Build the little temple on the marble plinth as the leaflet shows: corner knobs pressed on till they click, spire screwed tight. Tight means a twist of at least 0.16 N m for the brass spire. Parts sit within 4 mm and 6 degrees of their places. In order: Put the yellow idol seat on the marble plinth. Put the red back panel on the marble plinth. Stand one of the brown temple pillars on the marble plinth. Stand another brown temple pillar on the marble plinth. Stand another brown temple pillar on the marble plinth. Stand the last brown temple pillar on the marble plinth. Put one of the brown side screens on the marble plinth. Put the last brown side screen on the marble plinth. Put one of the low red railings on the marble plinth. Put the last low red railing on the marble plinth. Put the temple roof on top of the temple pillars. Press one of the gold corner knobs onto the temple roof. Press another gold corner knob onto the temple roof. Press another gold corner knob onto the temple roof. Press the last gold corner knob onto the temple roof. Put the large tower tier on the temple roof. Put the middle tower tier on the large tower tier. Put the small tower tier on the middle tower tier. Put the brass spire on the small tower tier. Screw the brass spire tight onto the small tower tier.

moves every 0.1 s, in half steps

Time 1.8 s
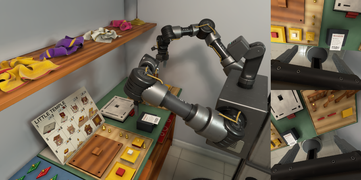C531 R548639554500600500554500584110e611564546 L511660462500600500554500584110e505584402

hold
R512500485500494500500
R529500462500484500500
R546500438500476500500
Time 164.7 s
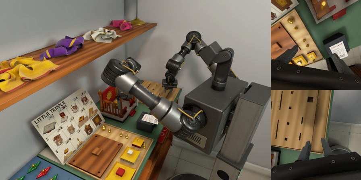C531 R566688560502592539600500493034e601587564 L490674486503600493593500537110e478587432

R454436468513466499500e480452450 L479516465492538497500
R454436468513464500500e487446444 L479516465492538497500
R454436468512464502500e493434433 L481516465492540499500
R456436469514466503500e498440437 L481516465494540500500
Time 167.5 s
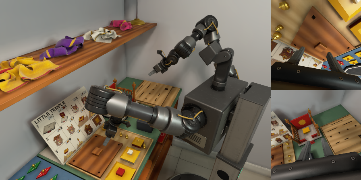C531 R528636533445571543561500579034e609557536 L457698439457590501498500400072e467598396

L478516473502540507500e492552405
L478516473501540509500e497564399
L481516472502538507500e505576389
L481516472504538508500e517580378
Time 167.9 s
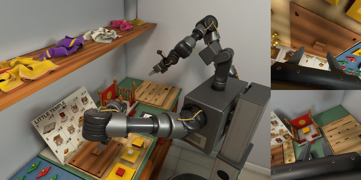C531 R528636533445571543561500579034e609557536 L452701433455588514470500405072e466611375

L482514474504536508500e526572390
L489508483502524505500e521552427
L496502494e510522474
hold
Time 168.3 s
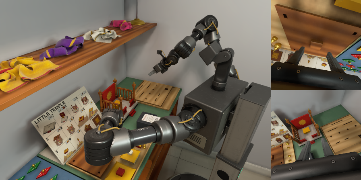C531 R528636533445571543561500579034e609557536 L450703430455587521457500410072e470622360

hold
hold
hold
hold
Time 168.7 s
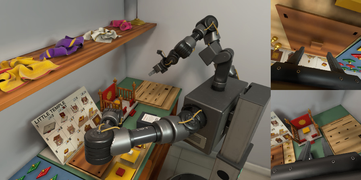C531 R528636533445571543561500579034e609557535 L450702431455587521457500410072e470621360

R500500500
R500500500
hold
hold
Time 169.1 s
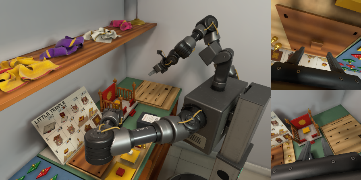C531 R528636533445571543561500579034e609557535 L450702431455587522457500410072e470622360

hold
hold
L492514504
L485530505e493524508
L480542508e490534509
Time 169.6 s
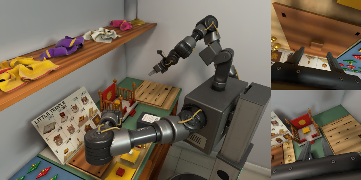C531 R528636533445571543561500579034e609557535 L449704431455587522457500410072e469623360

L479542509500500500500e493534506
L479538509e493528508
L484532509e492518510
L490518505
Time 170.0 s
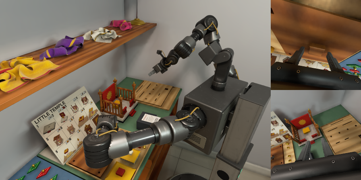C531 R528636533445571543561500579034e609557535 L445713433455587521458500409072e468629362

L497506501
hold
L503500499500500500460
L500500500500500500460
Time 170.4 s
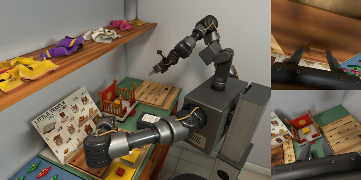C531 R528636533445571543561500579034e609557535 L444714433455587521457500410072e468629362

L500500500500500500460
L500500500500500500460
L502500501500500500460
L502500501500500500490
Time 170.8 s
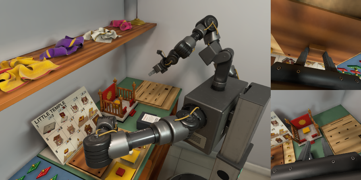C531 R528636533445571543561500579034e609557535 L444714433455587521458500409046e468629362

L502500501500500500490
L502500501500500500490
hold
hold
L500500500
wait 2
L500476500
L502452505
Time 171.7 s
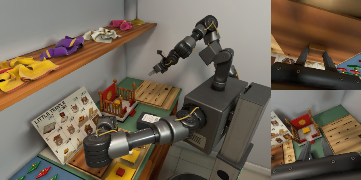C531 R528636533445571543561500579034e609557535 L444714433455587521458500409046e468629362

L508426524
L518412543
L523406558
L525406565e489418575
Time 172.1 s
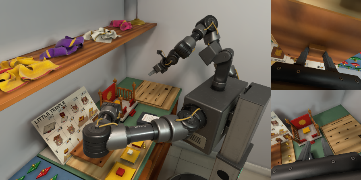C531 R528636533445571543561500579034e609557535 L447698440455587521458500409046e466620369

R502500501 L526406567e499402578
L526404567e511392579
L529408566e521398576
L528410568e531398573
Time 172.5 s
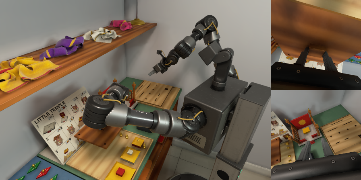C531 R528636533445571543561500579034e609557535 L453680454455587521458500409046e467600385

L531412573e535408573
L529418577e535424573
L531426582e536436575
L532434586e547432579
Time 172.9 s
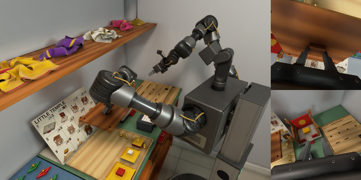C531 R528636533445571543561500579034e609557535 L459663469455587521458500409046e474583400

L536442594e551438587
L537454597e545456591
L537472601e539476596
L536486605e537490601
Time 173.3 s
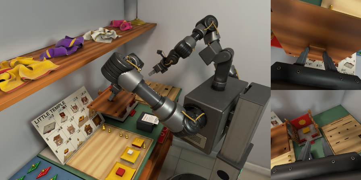C531 R528636533445571543561500579034e609557535 L466654489455587521458500409046e484574420

L535494607e538500599
L535496607e542504599
L536498605e545508598
L536498605e548514595
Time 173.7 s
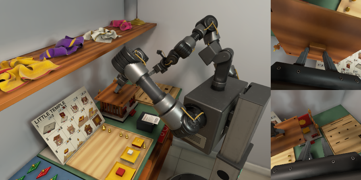C531 R528636533445571543561500579034e609557535 L473654511455587521458500409046e492575441

L529502605e550522591
L519506605502502501500e551528587
L494510598
L469510589
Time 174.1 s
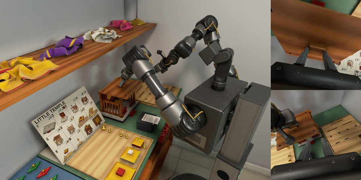C531 R528636533445571543561500579034e609557535 L476656533456587521457500410046e502581459

L453510570
L449508551
L467502526
L487498506501500503500
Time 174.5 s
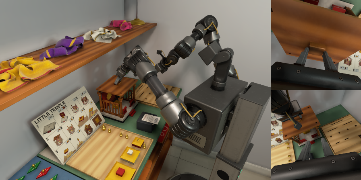C531 R528636533445572543561500579034e609557535 L468658545455587521457500410046e507589469

hold
hold
hold
hold
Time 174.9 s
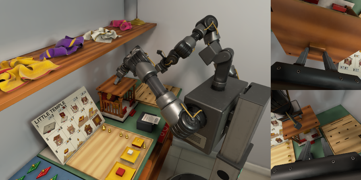C531 R528636533445571543561500579034e609557535 L468658545455586522457500410046e506589469

hold
hold
hold
hold
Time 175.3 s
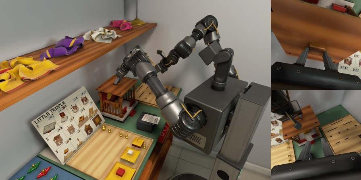C531 R528636533445571543561500579034e609557535 L467658545455586522457500410046e506589469

hold
hold
hold
hold
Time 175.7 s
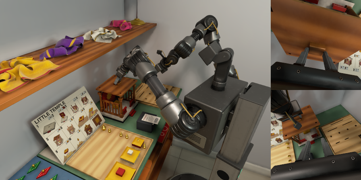C531 R528636533445571543561500579034e609557535 L467658545455586522457500410046e506589469

hold
hold
hold
hold
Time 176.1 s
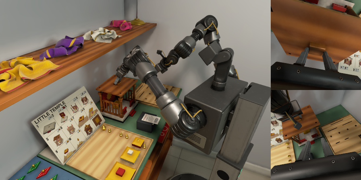C531 R528636533445571543561500579034e609557535 L467658545455586522457500410046e506589469

hold
L501496498
L500498496
L500504496
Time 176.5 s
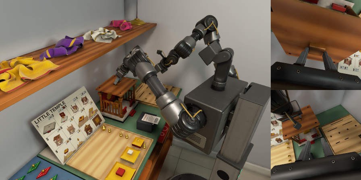C531 R528636533445571543561500579034e609557535 L467658544455586522457500410046e506589469

L501510498
L500508500
L500502500
hold
hold
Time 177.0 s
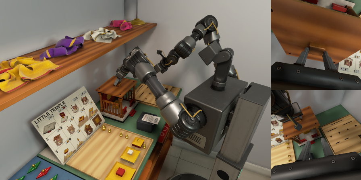C531 R528636533445571543561500579034e609557535 L467660544455587522457500410046e505590469

hold
hold
L503512499
L503526499
L501522498
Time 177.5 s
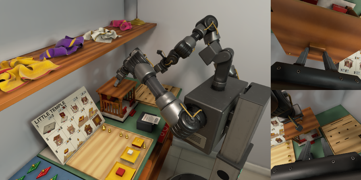C531 R528636533445571543561500579034e609557535 L467663544455586522457500410046e504591469

hold
hold
hold
L500500500
L500502500501500498523
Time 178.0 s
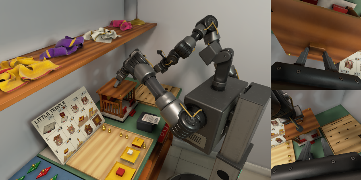C531 R528636533445571543561500579034e609557535 L467664544455586522457500410046e504592469

hold
hold
L500502500500500500500
L500500500
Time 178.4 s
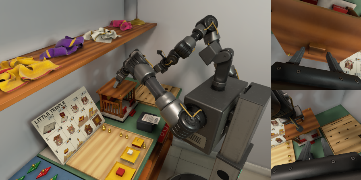C531 R528636533445571543561500579034e609557535 L467664544455587522457500410069e504592469

hold
hold
hold
L511478493
L524458487
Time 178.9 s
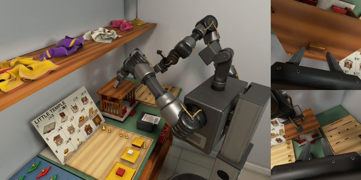C531 R528636533445572543561500579034e609557535 L468662543455587522457500410069e504591468

L529454479499496497500
L531472467496492492500
L537490446495484485500
L544506427492478480500e488470468
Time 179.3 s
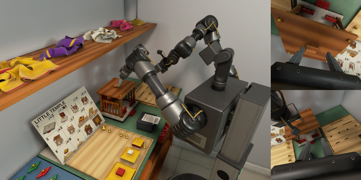C531 R528636533445571543561500579034e609557535 L476657535459590516464501407069e504585464

L548514416492474476500e484470462
L552518412490472475500e484470458
L549520414493470474500e474480456
L541522419493472472460e466488453
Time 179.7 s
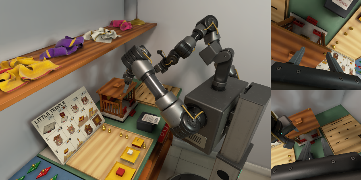C531 R528636533445571543561500579034e609557535 L486660518473596505483501401069e500579455

L535526423496472471460e457498450
L528526429496472471463
L522528436498470471500
L515530442500470472500
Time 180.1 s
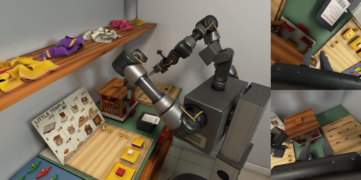C531 R528636533445571543561500579034e609557535 L491666503492600500504501400026e490580445

L506532449502472473500
L499532451502472473500
L493532457503472474500
L489534460506472472500
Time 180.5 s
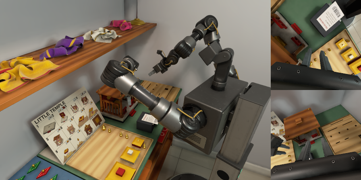C531 R528636533445571543561500579034e609557535 L491673494511599503524500403026e478588433

L484536462508472473500
L477538464507472475500
L466544464509472476500
L457548467512472474500
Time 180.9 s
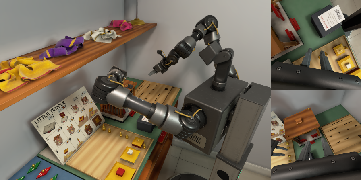C531 R528636533445571543561500579034e609557535 L485681487527595513543500410026e467600418

L445552469513472477500
L435556469513472477500e474564426
L429560474515472478500e481560431
L427562477517472478500e485564437
